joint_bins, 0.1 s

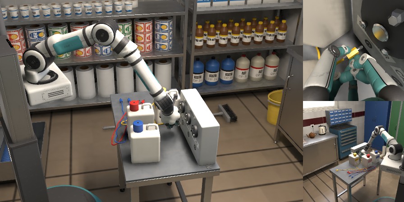R joints 40 61 86 60 40 20, 623 -287 69, 46 34 -82, -21 -85 -48, 8, tips 0 -23 149, -15 4 116, 7 4 145, -4 3 140, 20 8 90. Torso joints 788. Base. Camera -238 -1560 1071, 43 75 -49, 87 -50 -1

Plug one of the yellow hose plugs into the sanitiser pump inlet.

128 128 128 128 128 128 0 128 128 128 128 128 128 128 128 128 128 128 128 128 128 128 128 128 128 128
